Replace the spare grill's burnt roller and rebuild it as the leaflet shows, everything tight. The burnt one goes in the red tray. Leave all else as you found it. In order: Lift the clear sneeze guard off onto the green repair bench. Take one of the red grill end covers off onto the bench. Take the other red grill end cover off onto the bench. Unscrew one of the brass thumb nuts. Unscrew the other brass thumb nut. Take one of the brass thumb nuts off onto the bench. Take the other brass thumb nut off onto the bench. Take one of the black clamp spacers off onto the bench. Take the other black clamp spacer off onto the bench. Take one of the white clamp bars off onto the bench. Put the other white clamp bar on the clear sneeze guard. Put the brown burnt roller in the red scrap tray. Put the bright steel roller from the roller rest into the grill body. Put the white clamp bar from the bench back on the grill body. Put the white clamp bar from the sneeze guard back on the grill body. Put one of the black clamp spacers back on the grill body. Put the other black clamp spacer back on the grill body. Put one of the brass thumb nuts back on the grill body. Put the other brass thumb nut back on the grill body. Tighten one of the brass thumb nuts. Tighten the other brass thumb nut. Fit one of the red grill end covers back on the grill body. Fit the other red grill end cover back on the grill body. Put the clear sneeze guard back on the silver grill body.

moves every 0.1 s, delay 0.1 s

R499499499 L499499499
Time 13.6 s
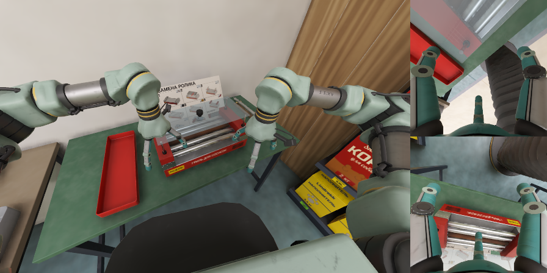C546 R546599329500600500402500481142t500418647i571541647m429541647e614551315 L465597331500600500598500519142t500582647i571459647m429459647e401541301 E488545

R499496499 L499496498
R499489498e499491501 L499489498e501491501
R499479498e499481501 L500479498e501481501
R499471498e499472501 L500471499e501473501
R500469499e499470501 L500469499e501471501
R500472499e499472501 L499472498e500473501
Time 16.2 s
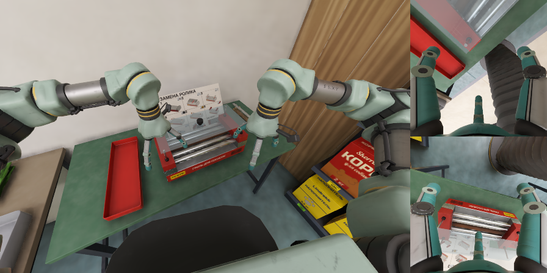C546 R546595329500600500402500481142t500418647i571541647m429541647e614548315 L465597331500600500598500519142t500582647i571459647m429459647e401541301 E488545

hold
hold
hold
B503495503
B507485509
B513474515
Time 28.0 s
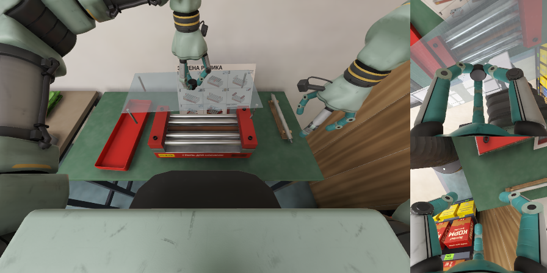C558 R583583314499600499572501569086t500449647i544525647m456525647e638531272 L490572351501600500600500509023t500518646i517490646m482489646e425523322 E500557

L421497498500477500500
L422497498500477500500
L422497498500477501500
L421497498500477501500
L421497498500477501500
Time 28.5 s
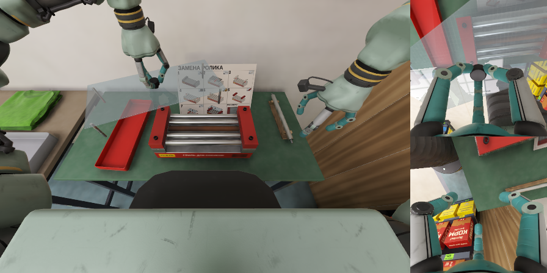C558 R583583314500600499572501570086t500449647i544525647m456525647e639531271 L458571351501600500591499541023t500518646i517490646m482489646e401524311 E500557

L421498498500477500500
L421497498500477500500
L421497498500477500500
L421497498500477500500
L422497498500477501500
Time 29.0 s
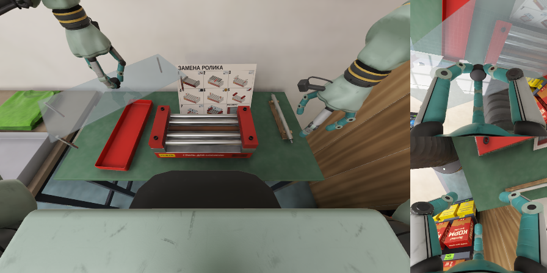C558 R584583314500600499572501570086t500449647i544525647m456525647e639531271 L425571351501600500572499569023t500518646i517490646m482489646e382526296 E500557

L422497498500477501500
L422497498500477501500
L422497498500477501500
L422497499500477501500t500465476i460522463m540526461
L422497499500477501500
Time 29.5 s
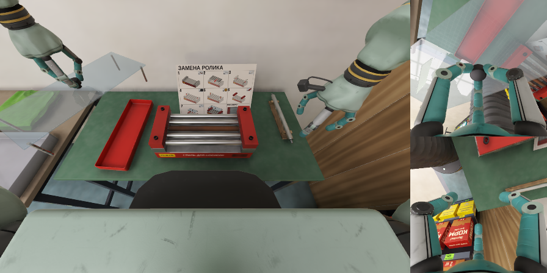C558 R584583314500600499572501570086t500449647i544525647m456525647e640531272 L392571352501600500545499589023t500518646i517490646m482489646e373528285 E500557

L423498498500477500500
L424502498500478501500
L430515498500480501500
L439531499500482501500
L458549499500487501500
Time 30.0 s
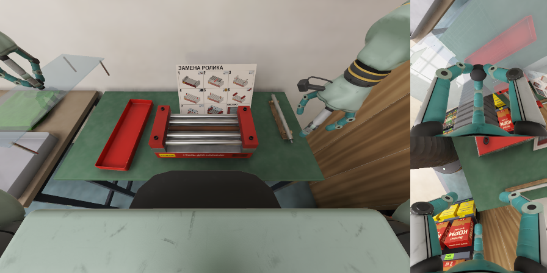C558 R584583314500600499572501570086t500449647i544525647m456525647e640531272 L359573352501600500514500599023t500518646i517490646m482490646e373529284 E500557

L476563499
L491572499501497501500
L499575499
L502575499
L503575499
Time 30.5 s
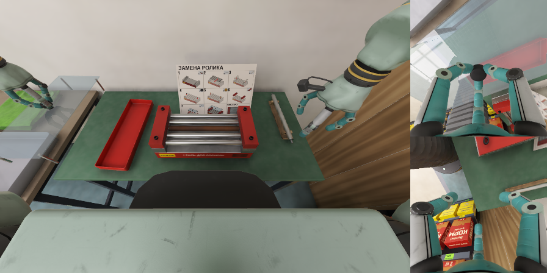C558 R584583314500600499572501570086t500449647i544525647m456525647e640531272 L347600352501600500502500600023t500518646i517490646m482490646e371542285 E500557

L503574499
L503571499
L503560499
L503547499
L503531498
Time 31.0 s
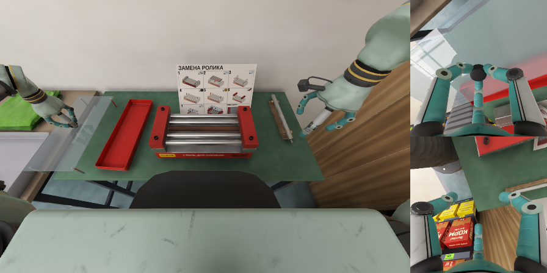C558 R584583314500600499572501570086t500449647i544525647m456525647e640531272 L347631352501600500502500600023t500518646i516490646m482490646e372558287 E500557

L503521498t500472484i468519475m534521473
R501499498501500500500 Lt500490496i487507494m513508494
L502503498t500501500i501500500m499500500
Lt500502500i501499500m498499500
Lt500503500i502499500m498499500
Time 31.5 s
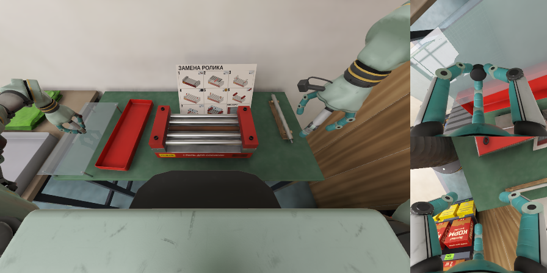C558 R583583314500600500572500570086t500449647i544525647m456525647e640531272 L348641352501600501502499600026t500520647i518489647m481489647e373563288 E500557

L501499499t500503499i502498499m497498499
Lt500513500i511494500m490494500
Lt500512500i511494500m491495500
R501499499 Li508496500
hold
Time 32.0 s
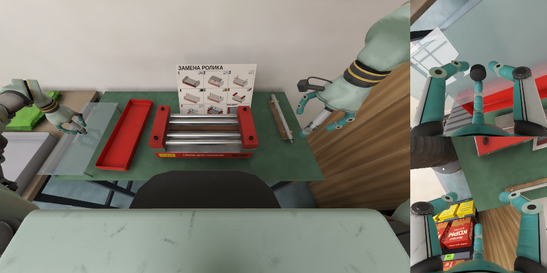C558 R583583314500600500572500570086t500449647i544525647m456525647e640531272 L347641352501600501502499600047t500532647i527484646m473484647e374563289 E500557

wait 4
L502498499
L503497499
hold
hold
hold
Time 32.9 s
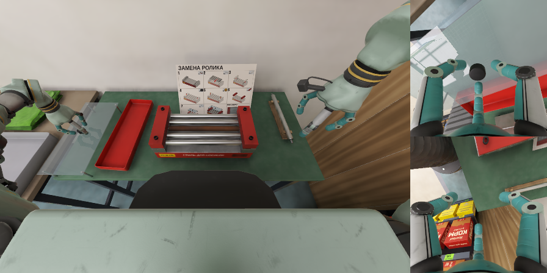C558 R583583314500600500572500570086t500449647i544525647m456525647e640531272 L348641352501600501502499600053t500534647i529483646m470483647e373563288 E500557

R498502500500498500500 L501483498
R494506502500496500500 L502466498500501500500
R490511504500492500500 L508447497500507500500
R487514505500490500500 L518438495500515500500t500504500i504498500m496498500
R484517506500488500500 L536444492500530500500t500513500i511494500m489494500
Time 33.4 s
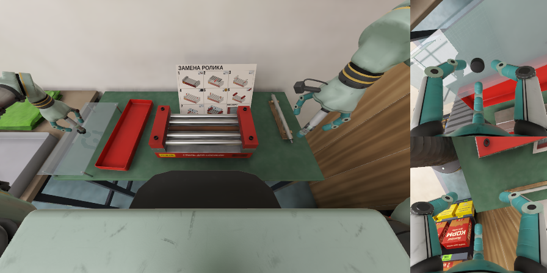C558 R582585315500600500569500572086t500449647i544525647m456525647e639531274 L349632352501600501504499600053t500534647i530483646m470483647e371558286 E500557

R481520507500486500500 L552457489500544500500t500516500i514492500m486492500
R480522509500484500500 L565476486499556500500
R479523510500484500500 L571488485499561500500
R478524510500484501500 L573496484499564500500
R478524510500484501500 L574498484500564500500
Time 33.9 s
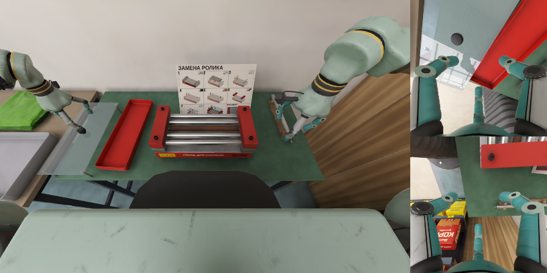C558 R574593319501600499553500585086t500449647i544525647m456525647e634533283 L369617348500600500561500579084t500551647i543475646m457475647e366549277 E500557

R478524509501484501500 L574499484500564499500
R479523509501484500500 L574499484500564499500
R478523509501484500500e481504525 L574499484499565499500
R478523509500484500500e480504525 L574499484499565500500
R479522509500484500500e480507524 L574499485499564500500
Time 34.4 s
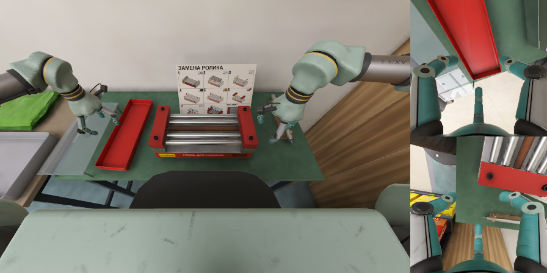C558 R564604324500600500532500595086t500449647i544525647m456525647e627536294 L399616342500600500600500497086t500551647i544475646m456475647e367548279 E500557

R481521509500485500500 L574499485499564499500
R483519508501486501500 L573499484499564499500
R484517506500488501500 L573499484500563499500
R487514505501490501500 L569499485500560499500
R489511504500492500500 L562499486500554499500
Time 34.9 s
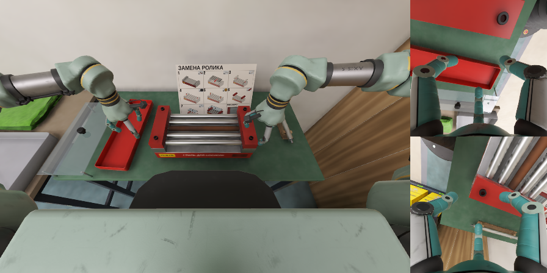C558 R556613328500600500511500599086t500449647i544525647m456525647e620539302 L430616335499600499557500418086t500551647i544475646m456475647e376545293 E500557

R492508503500494500500 L549499489500543500500
R494505502500496500500 L535499491500531500500
L520499494500518500500
R498500499
L503498498
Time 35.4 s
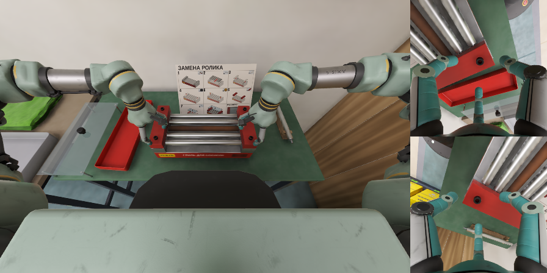C558 R553617329500600499502501600086t500449647i544525647m456525647e616540305 L450617331499600500501500400086t500551647i544475646m456475647e386543304 E500557

hold
hold
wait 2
L500499499
R501499499 L499500499
hold
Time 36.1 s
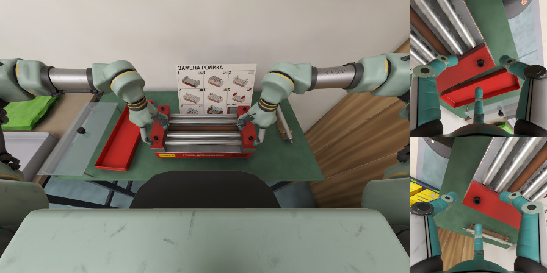C558 R552617329500600500502500600086t500449647i544525647m456525647e616540306 L450616331499600500498500400086t500551647i544475646m456475647e387543305 E500557

hold
hold
R501510499500499500500 L499510499
R501520499501498500500 L499521498500500499500
R501529498 L499530498
R501529498 L499530498
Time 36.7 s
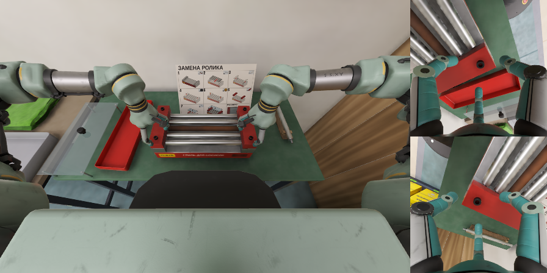C558 R553620330500600500501500600086t500449647i544525647m456525647e616542306 L450620331500600500498500400086t500551647i544475646m456475647e387545305 E500557

R501524499 L500525499
R500518499 L500518499
R500510499 L500510499
hold
hold
